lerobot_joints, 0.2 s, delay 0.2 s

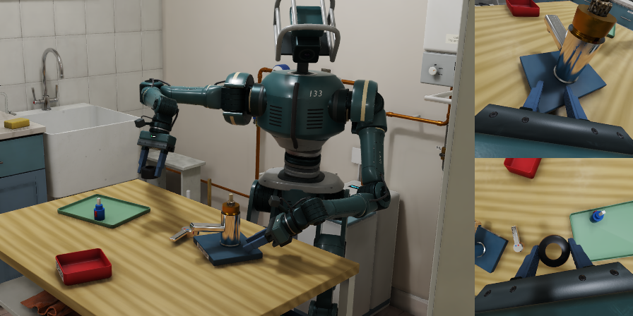R joints 97 96 -95 131 -109 75 52, 380 -404 172, 42 -10 -90, -25 -97 -1, 55. L joints 36 10 -35 74 -104 67 -61, 522 -44 36, 8 -84 -54, -100 -9 0, 40. Torso joints 429. Base. Camera 2095 343 753, -93 -25 -28, -27 96 2
{"right_j1.pos": 96.7, "right_j2.pos": 96.1, "right_j3.pos": -95.4, "right_j4.pos": 131.1, "right_j5.pos": -109.3, "right_j6.pos": 74.5, "right_j7.pos": 51.8, "right_grip.pos": 50, "left_j1.pos": 36.4, "left_j2.pos": 10.2, "left_j3.pos": -35.4, "left_j4.pos": 73.7, "left_j5.pos": -104.1, "left_j6.pos": 66.9, "left_j7.pos": -61.0, "left_grip.pos": 37, "t1.pos": 429.2, "forward.pos": 0.0, "left.pos": 0.0, "turn_left.pos": 0.0}

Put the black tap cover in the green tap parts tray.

{"right_j1.pos": 95.8, "right_j2.pos": 105.7, "right_j3.pos": -104.6, "right_j4.pos": 126.1, "right_j5.pos": -116.3, "right_j6.pos": 67.0, "right_j7.pos": 52.0, "right_grip.pos": 41, "left_j1.pos": 36.2, "left_j2.pos": 10.1, "left_j3.pos": -36.5, "left_j4.pos": 72.1, "left_j5.pos": -105.8, "left_j6.pos": 66.8, "left_j7.pos": -61.3, "left_grip.pos": 37, "t1.pos": 427.9, "forward.pos": 0.1, "left.pos": 0.0, "turn_left.pos": 0.0}
